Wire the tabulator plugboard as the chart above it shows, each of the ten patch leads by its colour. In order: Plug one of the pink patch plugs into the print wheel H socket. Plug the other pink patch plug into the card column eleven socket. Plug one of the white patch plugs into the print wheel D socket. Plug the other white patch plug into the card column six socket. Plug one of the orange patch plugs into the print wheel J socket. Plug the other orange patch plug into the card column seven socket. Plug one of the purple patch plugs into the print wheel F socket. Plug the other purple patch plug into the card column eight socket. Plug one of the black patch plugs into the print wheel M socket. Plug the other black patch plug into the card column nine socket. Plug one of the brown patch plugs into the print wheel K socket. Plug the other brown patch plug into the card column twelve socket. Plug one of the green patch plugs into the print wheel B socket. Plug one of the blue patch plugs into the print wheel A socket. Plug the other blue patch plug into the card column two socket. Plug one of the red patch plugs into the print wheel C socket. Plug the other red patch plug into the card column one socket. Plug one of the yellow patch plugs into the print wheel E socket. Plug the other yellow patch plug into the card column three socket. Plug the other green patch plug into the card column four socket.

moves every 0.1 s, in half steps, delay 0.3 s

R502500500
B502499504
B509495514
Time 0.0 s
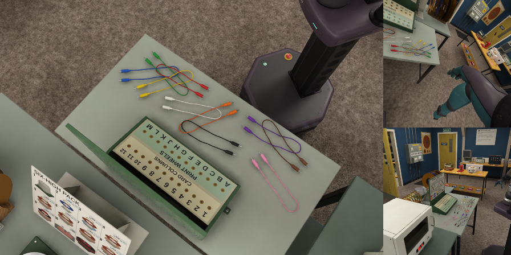C571 R529760506500600500406500467096t515488623i521606624m504606625r487607622l472604602e619658487

B518490528
B527486541
B534482552
B540480561
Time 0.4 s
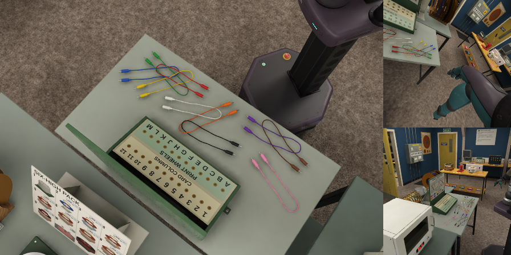C571 R525760502500600500407500463096t515488623i521606624m504606625r487607622l472604602e614658487

B545478568
B547477572
B548477574
B547478573
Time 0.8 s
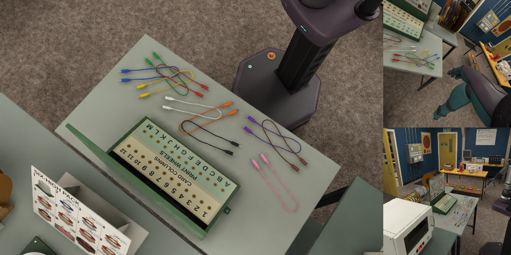C571 R503760482500600500415500447096t515488623i521606624m504606625r487607622l472604602e595658484

B545478569
B540480562
B534483552
B526487541
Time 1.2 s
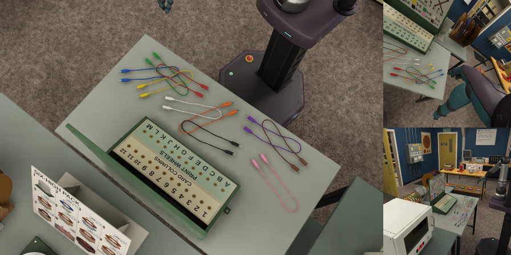C571 R483760453500600500429500430096t515488623i521606624m504606625r487607622l472604602e572658475

B518490529
B510495516
hold
hold
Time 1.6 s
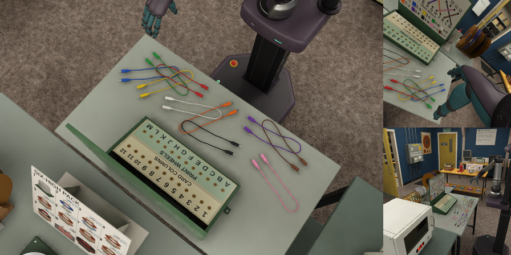C571 R474760433500600500439500421096t515488623i521606624m504606625r487607622l472604602e560658467

hold
hold
hold
Rm500499500
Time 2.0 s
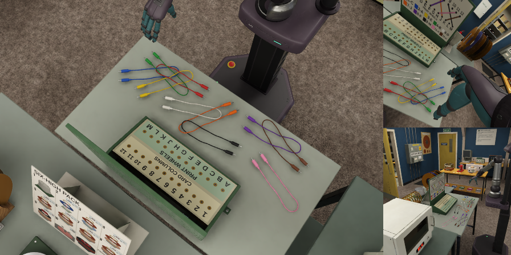C571 R475760433500600500440500420096t515488623i521606624m504606625r487607622l472604602e560658466

Ri498500500m500485500r500492501l500499501
Ri496500500m500453485r500462496l502480507
Ri495500500m501445465r502437471l505448498
Rm502458453r502447450l507438471
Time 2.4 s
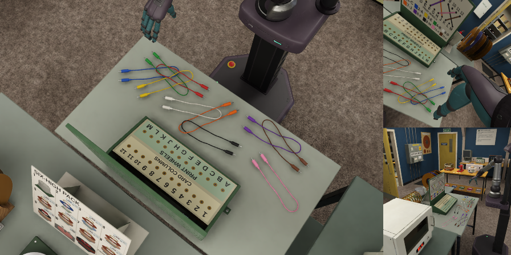C571 R474760432500600500440500420096t515488623i521606624m504602625r487605622l472604602e560658466

Ri498500500m502482464r502474451l505459452
Rm501495483l502486462
Rm501499495l500500482
Rr501500498
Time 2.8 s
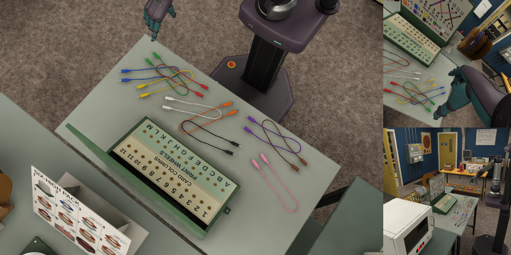C571 R474760432500600500440500420071t515488623i516604624m506545580r489540576l479538578e559658466

R506502499m500500499r501500499
R517506492502500498500l501501499
R533516478509500495500
R554526461516500488500
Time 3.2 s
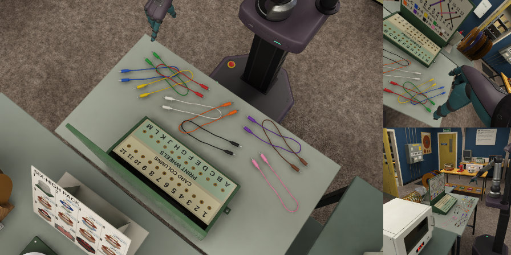C571 R474760432500600500440500420072t515488623i515605624m506544575r490540567l478538560e560658466

R575540439522500483500
R593552422527500479500
R609562412525500481500
R617566407520500487500
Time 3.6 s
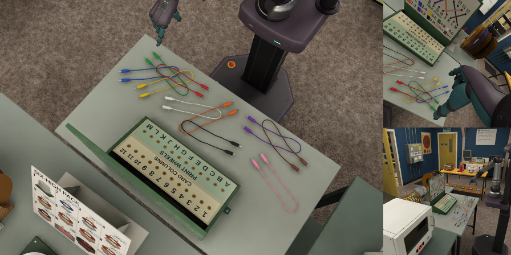C571 R482764427506600507440509421072t515488623i515606624m506543574r490540566l479539560e561657464

R621566407509500495500
R625566410496500503500
R625564414482500512500
R626564418469500522500
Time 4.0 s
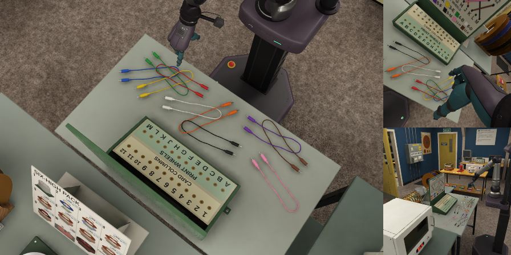C571 R500774412514597519441524423072t515488623i515606624m506543574r490540566l479539560e561657461

R621560424460500527500
R614558433456502530500e448516438
R599550441458502531500e425528413
R583542451464502527500e416540392
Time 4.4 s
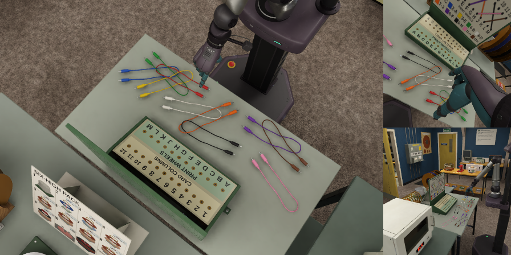C571 R520785397504600506440507420072t515488623i515606624m506543574r490540566l479539560e560658457

R563530464473500521500e429542398
R544522476e452536419
R526514485e473524448
hold
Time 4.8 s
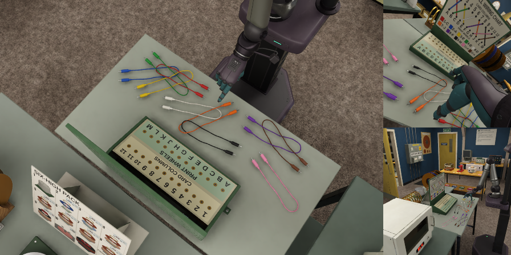C571 R535793387489598486441482422072t515488623i515606624m506543574r490540566l479539560e548663442

hold
hold
hold
hold
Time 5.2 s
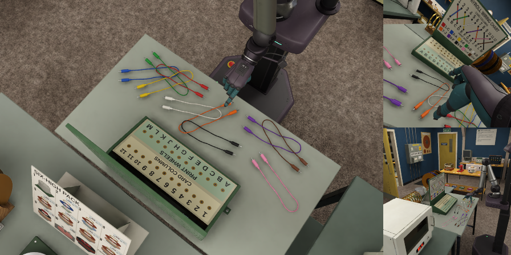C571 R538795385487598483441478422072t515488623i515606624m506543574r490540566l479539560e545666435

R500498502
R500496502
hold
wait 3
B500505500
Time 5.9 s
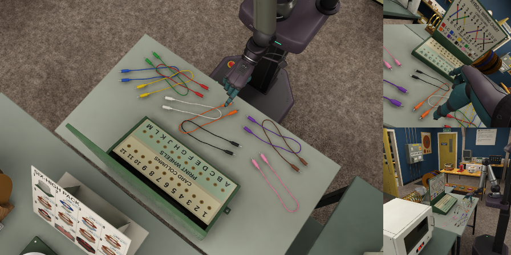C571 R538795385487598482441478422072t515488623i515606624m506543574r490540566l479539560e545666436

B499516500
B499529500
B499534500
B500527500
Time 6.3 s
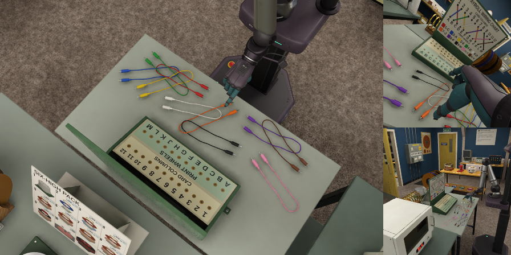C571 R539794384487598482441478422072t515488623i515606624m506543574r490540566l479539560e547666434

B500512500
hold
hold
hold
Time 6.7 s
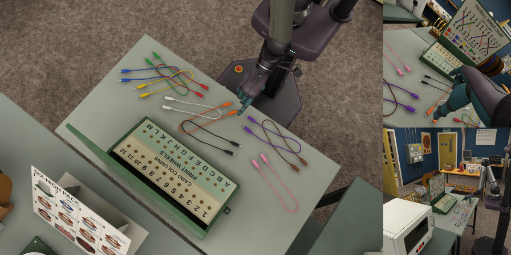C571 R550795376486598483441478422072t515488623i515606624m506543574r490540566l479539560e556666428

hold
hold
hold
hold
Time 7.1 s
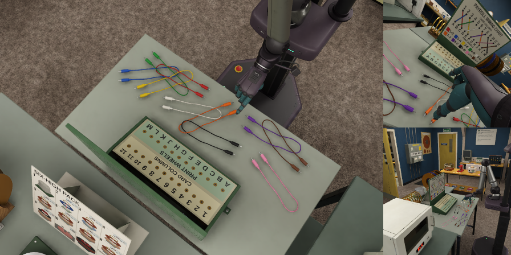C571 R549795377487598483441478422072t515488623i515606624m506543574r490540566l479539560e556666428

R500500502t500501500i500499500
R503502492502502502500t500512501i500489501
R507506481503504506500t500512501i500488501
R513514461508508515500t500515501i500485501
R520522442515514524500t500513500i500486500
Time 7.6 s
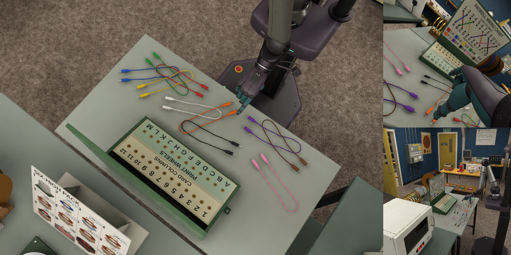C571 R549795377487598483441478422070t515489623i516604624m506543574r490540566l479539560e556666428

R527530423524520533500t500513500i500486500
R532538411531526539500t500513500i500488500
R535544406539528538500t500512500i500488500
R535548404544530534500t500510500i500488500e546596369
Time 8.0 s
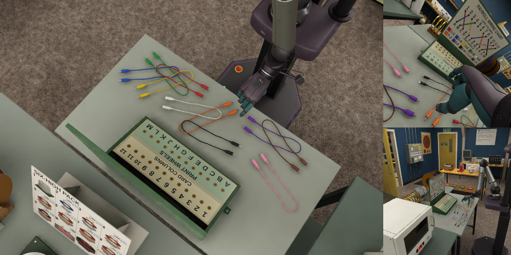C571 R550797370477597489439477424042t515507624i516585625m506543574r490540566l479539560e559671414

R533552406548530531500t500509500i500489500
R531554405551530527500t500509500i500496500
R529560405552530521500t500503500i499497500
R527564405550530515500t500504500
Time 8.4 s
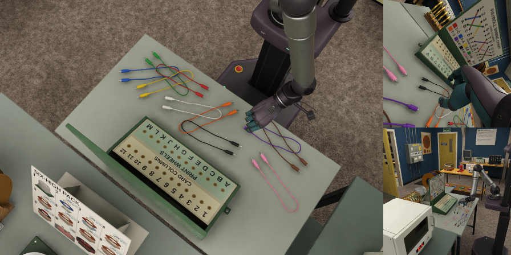C571 R554804355457589514433479429020t515521624i516570625m506543574r490540566l479539560e566685392

R524570408547528508500t500503499i500496499
R522576414542524506500t501511497i502488497m500500498r500500498l500500498
R517576432532518502500t500503499i501496499m500501500r499500500l500500499
R511572449520512501500t500507498i501494498m500500498r500501498l500500498
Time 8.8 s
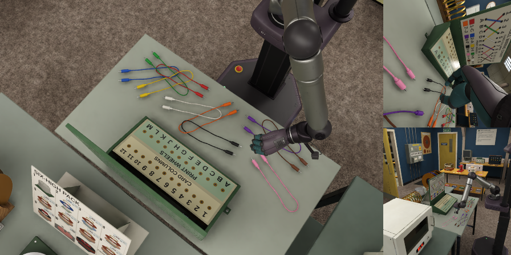C571 R559813340453575546423490437012t515527625i515566625m506543574r490540566l479539560e573707376

R506556471t499495502i498507502m500500501r500500501l500500501
R502540486i499506502
R501522496i499506502
hold
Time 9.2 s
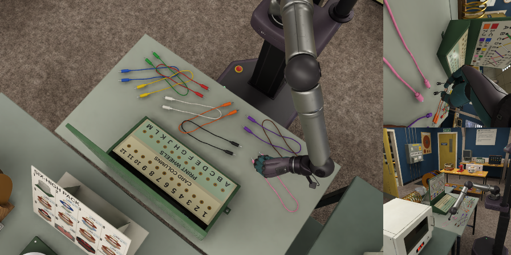C571 R562826329458564564417500445001t516534622i516558623m506544573r490540565l479539558e578728368

hold
R500500502
hold
hold
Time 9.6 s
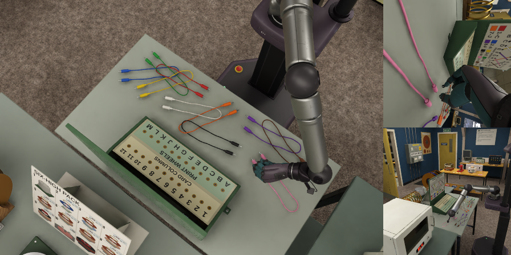C571 R562830328458564564416500445010t515529625i515564625m506544574r490540566l479539559e579731368

hold
hold
hold
R497498504
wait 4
R499510504
R499524504498498500500
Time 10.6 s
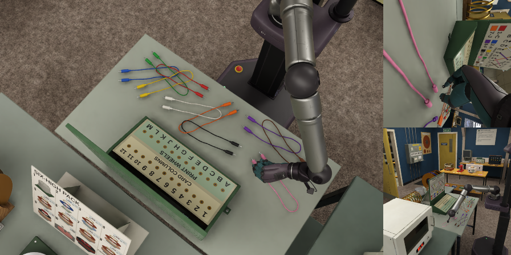C571 R562830328458564564416500445010t515529625i515564625m506544574r490540566l479539559e579731368

R501534506498496498500
R501534506
R499524506
R499512504498498500500
hold
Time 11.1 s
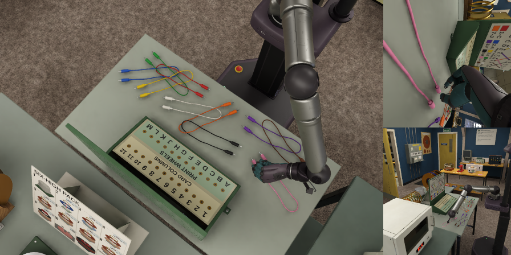C571 R562834328457564563417500444010t515529625i515564625m506544574r490540566l479539559e579734368

hold
hold
R500500502
R500504502
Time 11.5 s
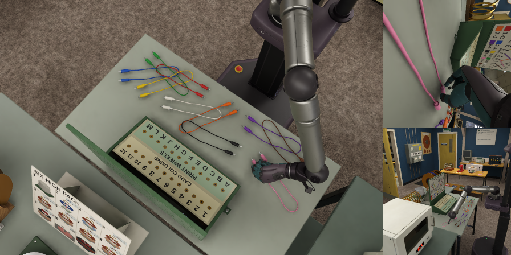C571 R562836328457565563418500443010t515529625i515564625m506544574r490540566l479539559e579735367

R499506504
R499508504
R500508502
R500508502
R500498502
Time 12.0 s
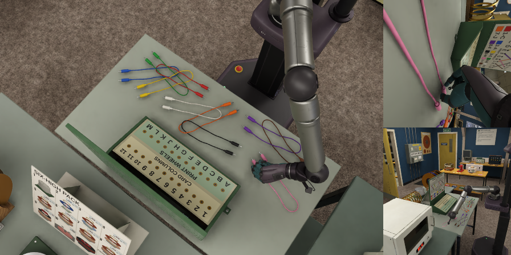C571 R562837328457565562418500443010t515529625i515564625m506544574r490540566l479539559e579736367

Ri500501500
hold
hold
hold
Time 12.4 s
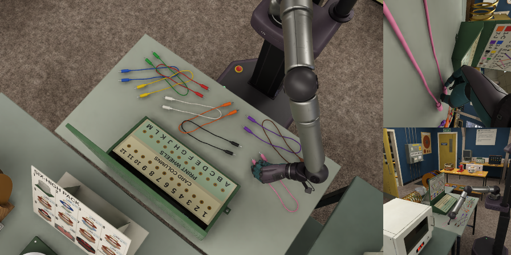C571 R562838328457565562418500443010t514529625i515564625m506544574r490540566l479539559e579736367

R499498504i500501500
Rt500506500i500496500
hold
Rt500506500i500495500
Rt501506500i501495500
R500500502t501506500i501495500
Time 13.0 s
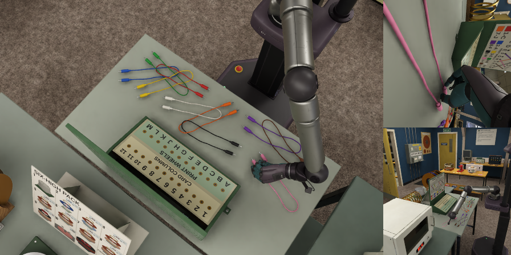C571 R562837328457565562418500443007t514531625i515563625m506544574r490540566l479539559e579736367

Rt500502499i500498499
Rt501508497i501491497m500500499r500500499l500500499
Rt502515494i503485494m500500497r500500497l500500497
Rt502519493i503481493l501500497
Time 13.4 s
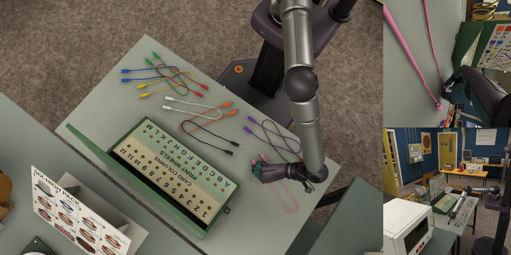C571 R562837328457565562418500443001t515536625i516560626m506544574r490540566l479539559e579736367

Rm500500497r500500497
Ri503481492m500500497r500500497l501501498
R500492502500502500500i503481493m500500497l500500498
R500480502502504500500m500500497r500500497l500500498
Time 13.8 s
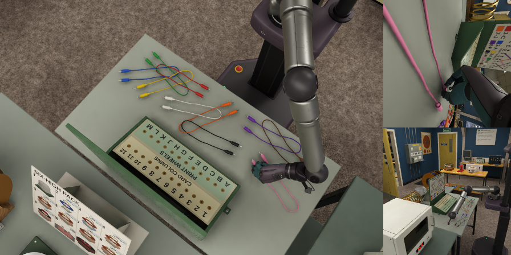C571 R562837328457565562418500443000t515537624i516559625m506544571r490540563l479539557e579736367

R499454504502506502500t502515494i503484494m500500497r500500497l500500498
R499424504t502510497i502490497m500500497l500501498
R501390508t501508497i501492497m500500497r500501498l500501498
R505362511496500501500m500500497l500501498
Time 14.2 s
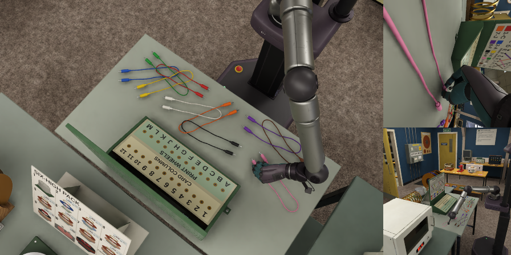C571 R562836328457565563417500444000t514537624i516559626m507544568r491540560l479540554e579735367

R506340517490502503500r499501498
R509330521481502506500m500501498r499501499l500501499
R509328525471504508500t501510497i501491497
R508328529462506511500t502511497i502489497r500502499
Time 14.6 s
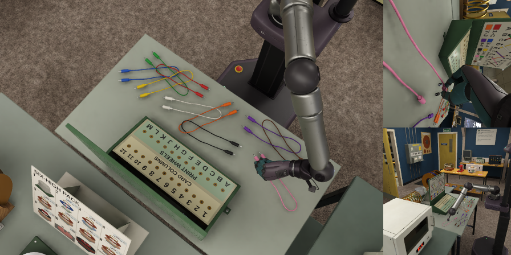C571 R562818329458565563416499445001t515536624i516559625m507544564r491541558l479541552e576718371

R507330535454506512500t501513496i502487496
R503334541446508511500t502515495i503485495
R500338548440508510500t502517494i503483493e509370614
R495342554434508507500t502519493i503482492
